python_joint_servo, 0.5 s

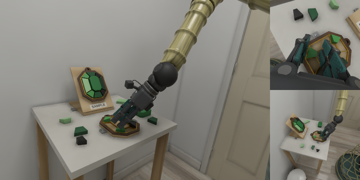R joints 125 21 32 132 19 30 111, 607 6 64, 43 43 -79, 71 -71 0, 35. Torso joints 627. Base. Camera 196 348 325, 69 -68 -26, -68 -73 11
arm.servo_j([2.173, 0.361, 0.561, 2.308, 0.331, 0.515, 1.932])
arm.gripper.move(0.035)
torso.move(0.627)
base.move(0.000, 0.000, 0.000)

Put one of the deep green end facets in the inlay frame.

arm.servo_j([2.182, 0.293, 0.581, 2.156, 0.287, 0.231, 1.814])
